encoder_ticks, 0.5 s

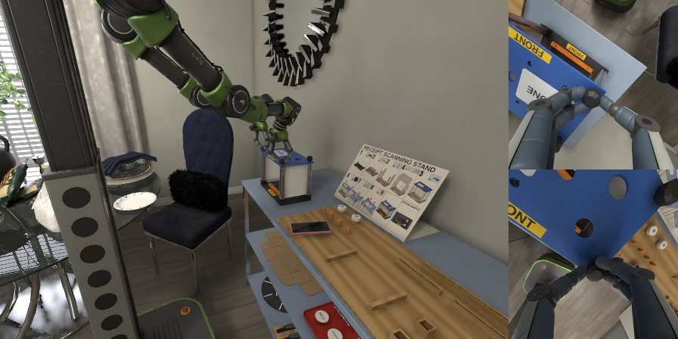R joints -20 41 47 27 -97 73, 651 9 230, 12 -15 -98, 60 -77 19, 14, tips 0 -16 144, 12 12 145, -12 19 147. L joints 0 41 47 -28 -97 -73, 695 254 230, 6 -18 -98, -31 93 -19, 15, tips 0 16 144, 12 -19 147, -12 -14 145. Torso joints 831. Base. Camera 20 -887 582, 45 83 -34, 88 -48 -2
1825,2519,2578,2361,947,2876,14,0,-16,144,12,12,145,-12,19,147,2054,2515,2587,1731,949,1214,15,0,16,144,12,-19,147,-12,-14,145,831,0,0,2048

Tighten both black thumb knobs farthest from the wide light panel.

1826,2510,2594,2361,942,2884,0,0,6,133,12,0,139,-12,-5,136,2051,2488,2633,1713,1025,1031,0,0,-6,133,12,6,136,-12,0,140,831,0,0,2048
